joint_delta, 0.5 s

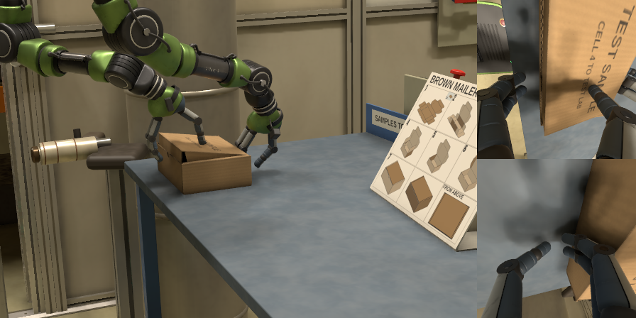R joints -15 22 51 11 -42 -169, 579 -31 31, -21 27 -94, -98 -8 20, 17, tips 0 -17 145, 12 16 146, -12 17 147. L joints -52 -11 98 -46 -55 -115, 388 -27 91, 22 -2 -97, 97 -6 22, 97, tips 0 60 145, 12 -55 146, -12 -55 147. Torso joints 784. Base. Camera -191 -1828 536, 37 90 -25, 92 -39 -4

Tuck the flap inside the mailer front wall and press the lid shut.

R500500500500500500501t500500500i500500500m500500500 L495500484493506517506t500502500i500498500m500498500 B500500500
